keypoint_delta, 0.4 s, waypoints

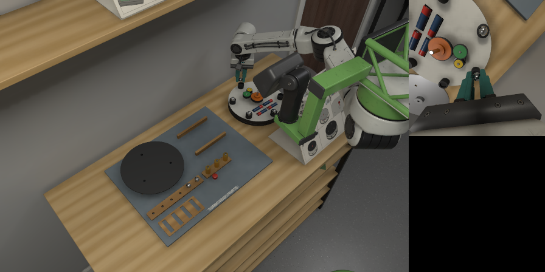R 148 1024 1169, 0 100 0, -100 0 7, 17. Base. Camera 1120, -1 77 63, 100 1 0

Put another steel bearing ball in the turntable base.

R506513513484499502517499500 B500500500
